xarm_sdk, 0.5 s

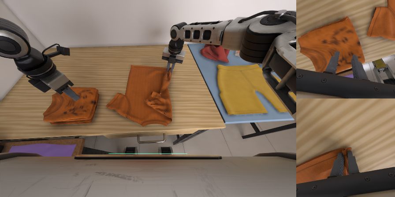R 580 -134 815, 0 0 -100, -34 -94 0, 12. L 322 294 917, 0 0 -100, -54 -84 0, 32. Base. Head 0 58. Camera 108 0 1233, 53 0 -85, 0 -100 0
right.set_servo_cartesian([579.8, -133.9, 814.5, -179.8, -0.2, -19.6])
right.set_gripper_position(94)
left.set_servo_cartesian([322.5, 293.8, 916.6, -179.8, -0.1, -32.6])
left.set_gripper_position(247)
base.move(0.0, 0.0, 0.0)
head.move(0.0, 58.1)

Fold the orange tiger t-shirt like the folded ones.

right.set_servo_cartesian([580.4, -133.8, 816.6, -179.8, -0.2, -19.1])
right.set_gripper_position(48)
left.set_servo_cartesian([322.9, 294.0, 916.4, -179.9, -0.1, -32.6])
base.move(0.2, 0.0, 0.0)
